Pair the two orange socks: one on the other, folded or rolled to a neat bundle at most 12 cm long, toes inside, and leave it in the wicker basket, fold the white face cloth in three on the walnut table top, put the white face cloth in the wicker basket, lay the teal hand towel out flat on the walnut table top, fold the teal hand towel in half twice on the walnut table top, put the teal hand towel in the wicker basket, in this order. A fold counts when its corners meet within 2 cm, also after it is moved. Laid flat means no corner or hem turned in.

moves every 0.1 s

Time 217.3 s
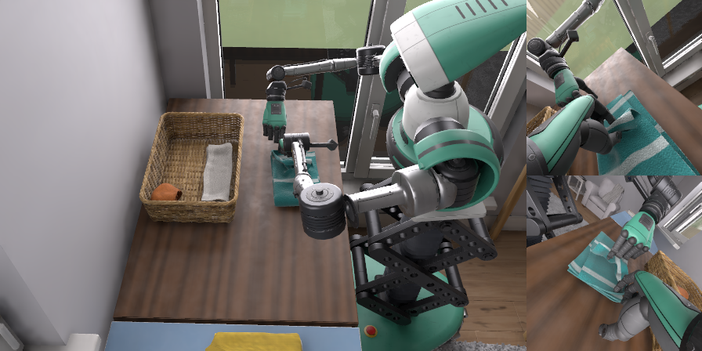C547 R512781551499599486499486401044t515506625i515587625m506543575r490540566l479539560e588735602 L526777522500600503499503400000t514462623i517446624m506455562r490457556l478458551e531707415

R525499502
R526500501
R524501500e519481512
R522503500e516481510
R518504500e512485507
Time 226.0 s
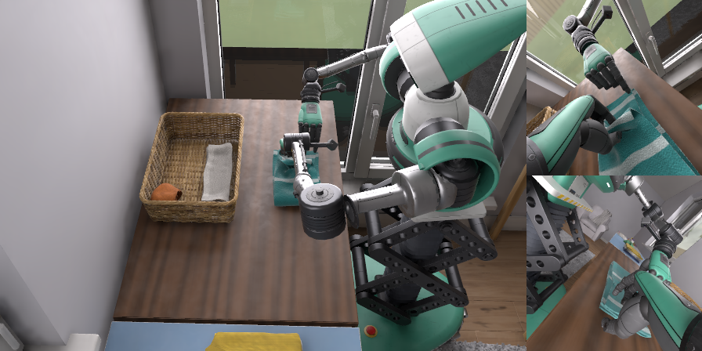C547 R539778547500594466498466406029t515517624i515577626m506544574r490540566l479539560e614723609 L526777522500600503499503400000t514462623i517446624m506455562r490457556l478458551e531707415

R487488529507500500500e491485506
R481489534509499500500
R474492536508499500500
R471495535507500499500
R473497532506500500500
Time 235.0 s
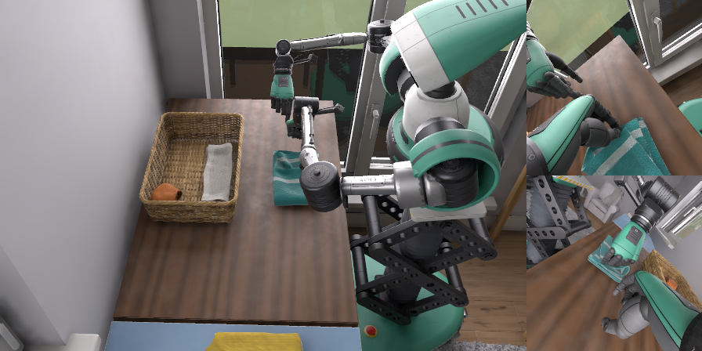C547 R517773576500599486499486401029t515517624i515577626m506544574r490540566l479539560e596718611 L533778543501597477506477403000t513457624i518450625m507455562r490457556l478459551e535722446

L510504505502511500500t503488496i500511496m500500501
L508504503501508499500m500501502r500501501l500500501
L505503502501505499500t503492497i500508497m500500501r499500500
L502502501t503498499i501501500m500501502r500501502l500500502
Lt503494498i501505498m500501504r500501503l501501503
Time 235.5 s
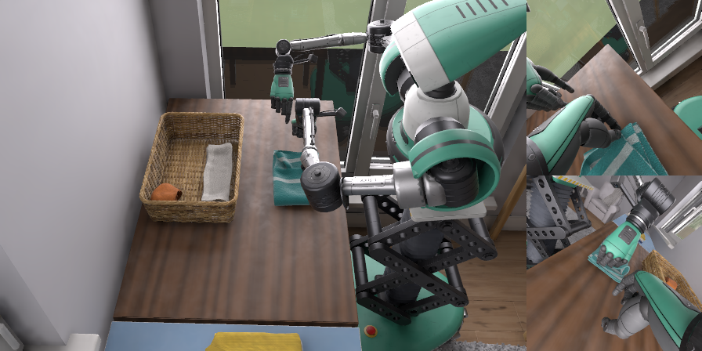C547 R517773576500599486499486401029t515517624i515577626m506544574r490540566l479539560e596718611 L536780545499598479495479402000t513459625i517449625m507456564r490458557l478459552e536723447

L500500500t503486496i502512496r500501504
Lt503479493i503519492m500500501r500500501l501500501
Li503520492m500499498r500499498l500500499
L499497499t504485495i502515494m500499498r500500499
L497494496499499500500t504500498i500499499m500500503r500500502l500500502
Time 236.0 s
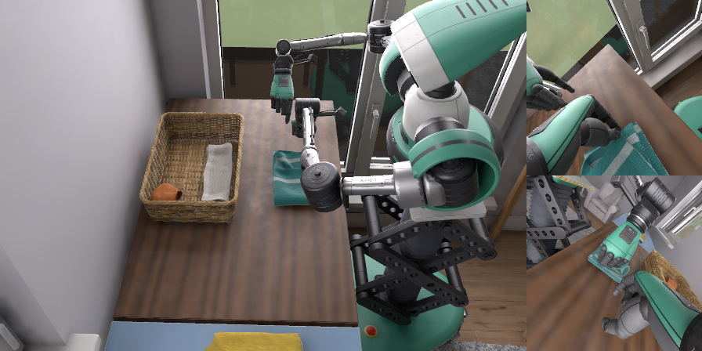C547 R517773576500599486499486401029t515517624i515577626m506544574r490540566l479539560e596718611 L536779544499598479496479402000t511459625i517451625m507456566r490458558l478459553e536723447

L493490493498496501500t504514500i498482501m500500506r500502506l500500504
L488487490497494501500t503518499i498480501m500500506r500500504l500501503
L482487489497492500500t502517500i498482500m500500505r500500503l500501502
L476490490496489499500i499490500m500500502r500500502l500500502
L471494492495488499500m500500502
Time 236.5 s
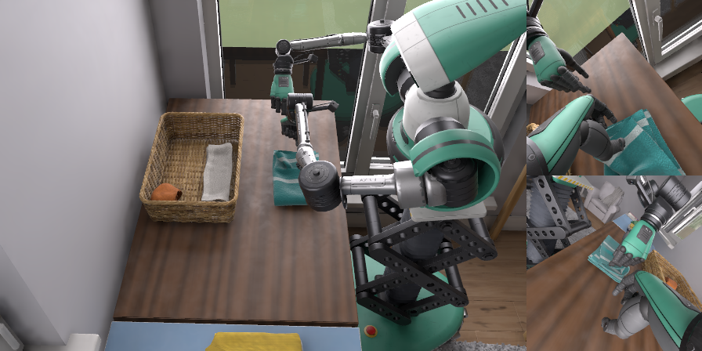C547 R517773576500599486499486401029t515517624i515577626m506544574r490540566l479539560e596718611 L526773539503596473510473404019t515477624i515430625m507456573r490459564l478460558e534720444

L470497493495488500500m500501501l501500502
L474501493495490500500r500501501e498492504
L481506493496492500500
L489509494498495500500l500501501
L495510493499497500500
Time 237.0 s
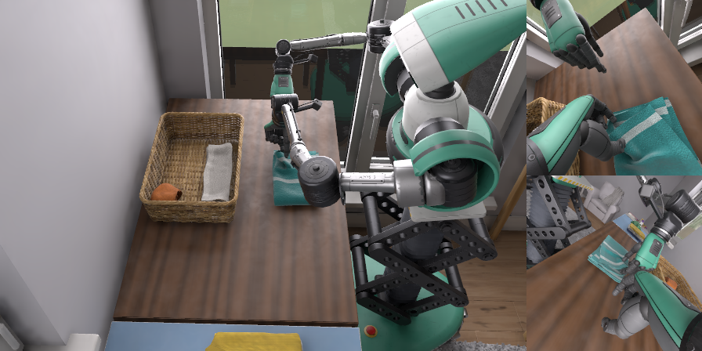C547 R517773576500599486499486401029t515517624i515577626m506544574r490540566l479539560e596718611 L516776535509594468524467409020t515478624i515429626m507457574r490460566l479461559e533717446

L499508491
L501504490
L502502491
L502501494
L501500497
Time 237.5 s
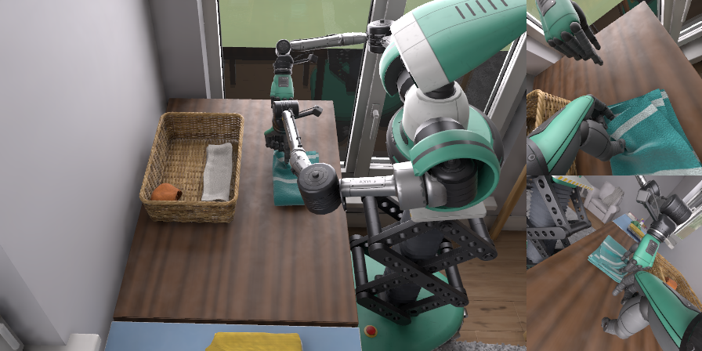C547 R517773576500599486499486401029t515517624i515577626m506544574r490540566l479539560e596718611 L516778531508594467525466409020t515478624i515429626m507457574r490460566l478461560e533719442

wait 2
Li500501500
L501500500t500495500i500506500
L501501500501499500500
L502501500i500506500
L502501500502500500500t500496500i501506500
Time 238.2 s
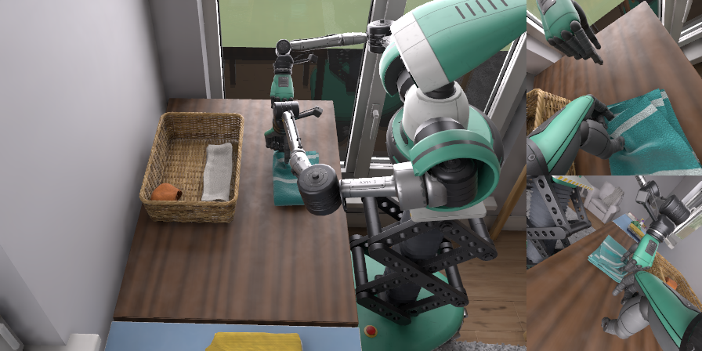C547 R517773576500599486499486401029t515517624i515577626m506544574r490540566l479539560e596718611 L517778531509594468525467409013t515473624i515434626m507457574r490460566l478461560e533719441

Li501506500
L501500501502500501500t500496500i501506500
L500500502502500501500t500496500i500506500
L499501502502500501500t500496500i500506500
L499501502502500500500t500496500i501506500
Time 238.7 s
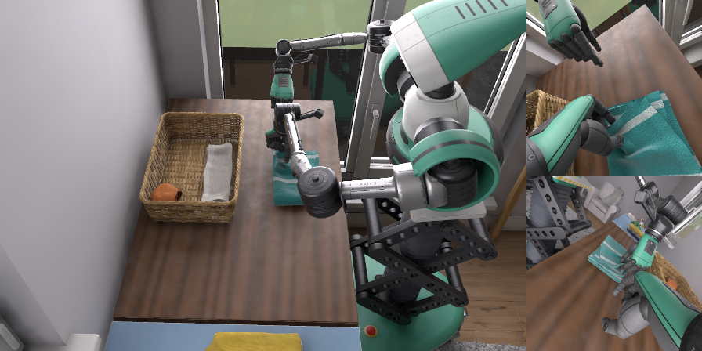C547 R517773576500599486499486401029t515517624i515577626m506544574r490540566l479539560e596718611 L517779532508596472525471408004t515468624i516443626m507457574r490460566l478461560e533720440

L500501502502500500500t500496500i501507499
L500500502502500501500t500496500i501506499
L500500502502500501500t500496500i501506499
Lt500495500
Lt500494500
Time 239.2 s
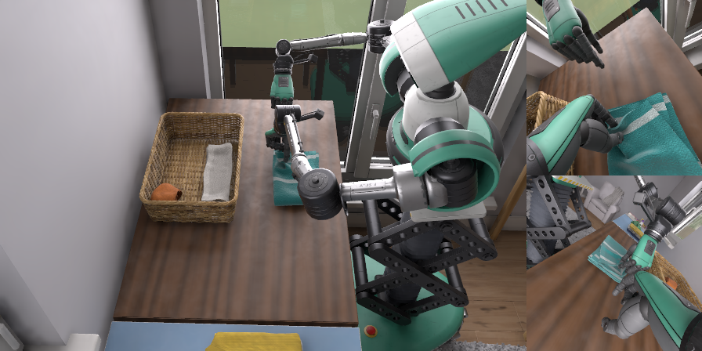C547 R517773576500599486499486401029t515517624i515577626m506544574r490540566l479539560e596718611 L517779533507596475526474407000t515466625i517448626m507457574r490460566l478461560e533721439

Lt500494498
Lt501487496i502512496m500500498r500500498l501500498
Lt501480493i503519492m500500497r500500497
Lt501478492i503520491m500500497l501499497
Lt501478492m500500497r500500497l501499497
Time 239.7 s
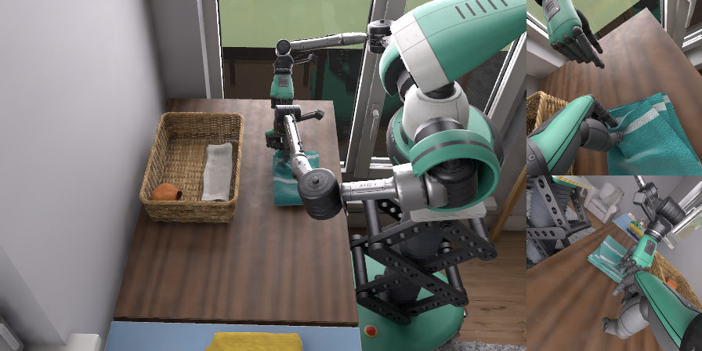C547 R517773576500599486499486401029t515517624i515577626m506544574r490540566l479539560e596718611 L517779533507596475526474407000t515465625i517449626m507457571r490460563l479461557e533721439

Lm500500497r500500497
Lm500500497l500500498
L500498501500501500500m500500497r500500497l500500498
L501497503500503500500m500500497l500500498
L503495505500505500500m500500497r500499497l500499498
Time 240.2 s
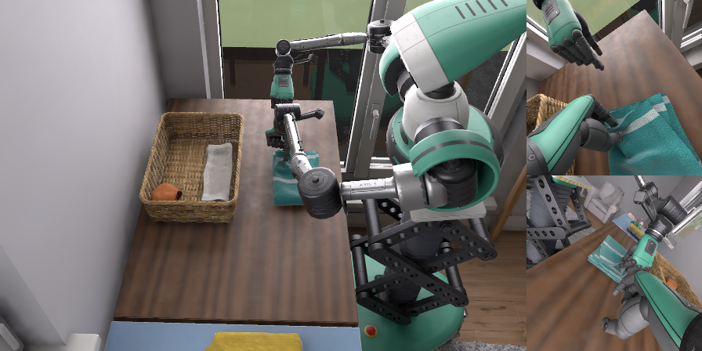C547 R517773576500599486499486401029t515517624i515577626m506544574r490540566l479539560e596718611 L517778534506597475523474406000t516465625i517449626m507457566r490460559l479460554e533721440

L505494505500507500500m500500497l500499498
L506495506500509500500l500499498
L507497507499510499500m500499498r500499499
L508498508498510499500l500499499
L508500508498511500500r499499499l500499499
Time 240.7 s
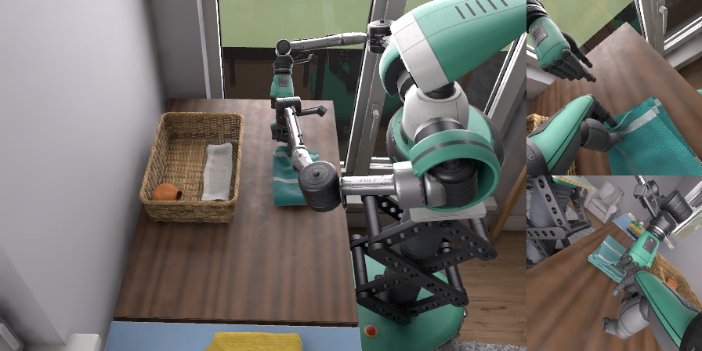C547 R517773576500599486499486401029t515517624i515577626m506544574r490540566l479539560e596718611 L520776538502596472506472404000t516465625i517449626m507456563r490459557l478459551e534720444

L508503507497510500500m500499499r499499499
L507504506497509500500
L505504504497506500500r500498499
L503503502498504500500
hold
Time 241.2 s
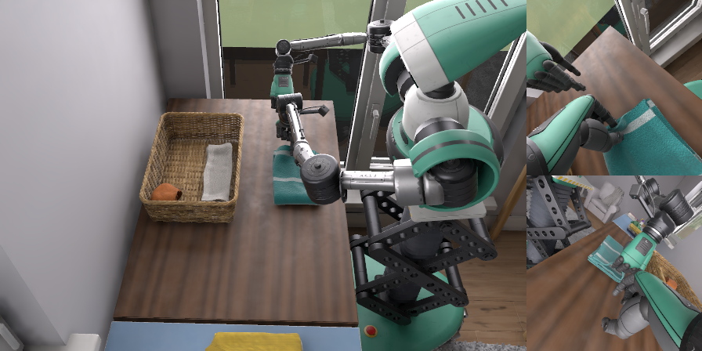C547 R517773576500599486499486401029t515517624i515577626m506544574r490540566l479539560e596718611 L523778540498595468494468406000t516465625i517449626m507455562r490457556l478458551e535720450

L501500500
hold
hold
L502500500
L504500500500501501500
L505500500500502501500
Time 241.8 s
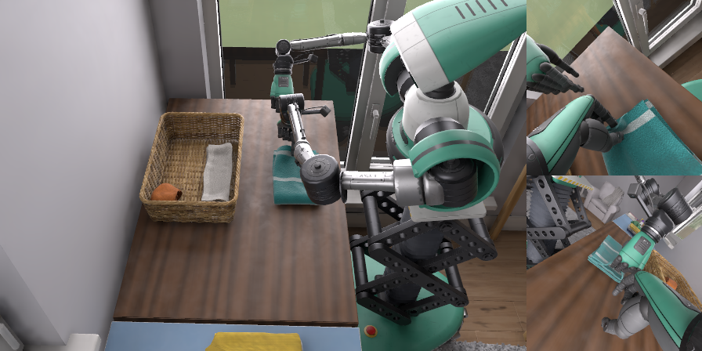C547 R517773576500599486499486401029t515517624i515577626m506544574r490540566l479539560e596718611 L524779540497595468493468406000t516465625i517449626m507455562r490457556l478458551e535720450

L505500501
hold
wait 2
Li503519492
Lt500486495i501511495m500501503r500501502l500501501
Lt500500498i499492500m500502507r500502505l501501503
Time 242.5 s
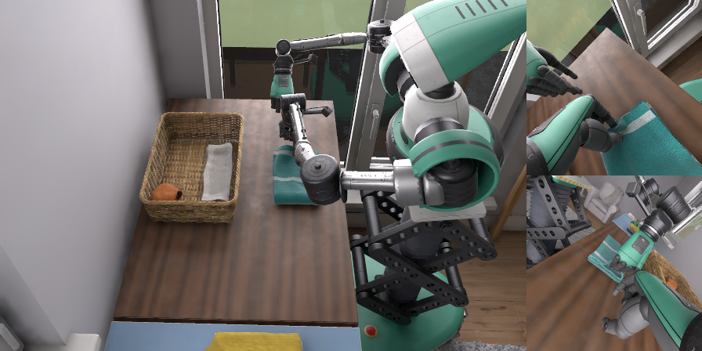C547 R517773576500599486499486401029t515517624i515577626m506544574r490540566l479539560e596718611 L525779540497595468493468406000t516465625i517448626m507456564r490457557l478459551e535720450

Lt499509499i498483500m500500508r500504507l501503506
Lt499512500i498482500m499499507r500502508l501502507
Lt500512501i499486500m500500502r500501505
Lt500505500i500494500m500500502r500499503l500500503
Li500499500m500500502r500500502
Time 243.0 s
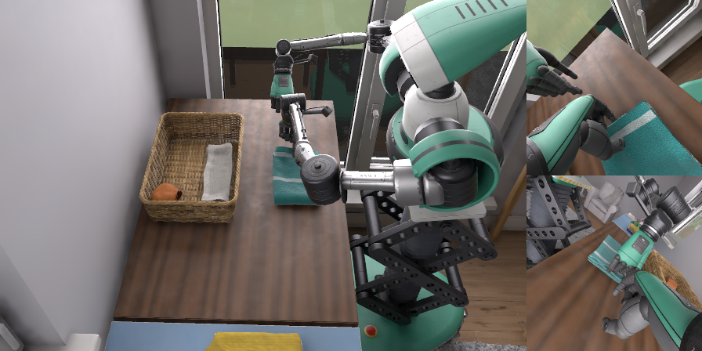C547 R517773576500599486499486401029t515517624i515577626m506544574r490540566l479539560e596718611 L525779540497595468493468406018t515476624i515430625m507456572r490460565l479461559e535720450

Lr500500501
Lm500500502
hold
L500499501m500501501
L500499503
L500498505
